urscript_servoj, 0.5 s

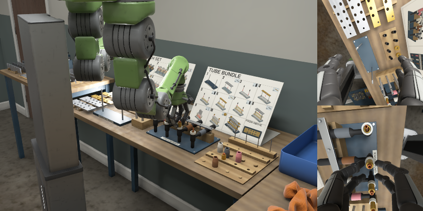R joints -42 7 41 61 127 139 -25, 429 119 952, 0 0 -100, -97 -24 0, 23, tips 19 -19 147, 18 20 147, -18 19 146, -18 -19 146. L joints 61 -5 81 41 113 156 -133, 301 589 1068, 0 0 -100, 100 -9 0, 126, tips 18 74 147, 18 -74 147, -18 -74 147, -18 74 147. Torso joints 809. Base. Camera -263 -995 1529, 44 82 -35, 88 -48 0
servoj([-0.7356, 0.1155, 0.7150, 1.0654, 2.2119, 2.4277, -0.4416]) # right
rq_move(209) # right
set_thumb([0.019, -0.019, 0.147]) # right
set_index([0.018, 0.020, 0.147]) # right
set_middle([-0.018, 0.019, 0.146]) # right
set_ring([-0.018, -0.019, 0.146]) # right
servoj([1.0562, -0.0932, 1.4069, 0.7124, 1.9652, 2.7299, -2.3218]) # left
rq_move(0) # left
set_thumb([0.018, 0.074, 0.147]) # left
set_index([0.018, -0.074, 0.147]) # left
set_middle([-0.018, -0.074, 0.147]) # left
set_ring([-0.018, 0.074, 0.147]) # left
set_torso([0.809])
set_base([0.000, 0.000, 0.0000])

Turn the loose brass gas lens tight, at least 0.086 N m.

servoj([-0.7410, 0.0709, 0.7778, 1.0395, 2.2207, 2.4123, -0.7606]) # right
rq_move(213) # right
set_thumb([0.019, -0.018, 0.147]) # right
set_index([0.018, 0.017, 0.147]) # right
set_middle([-0.018, 0.018, 0.146]) # right
set_base([0.000, 0.000, -0.0002])
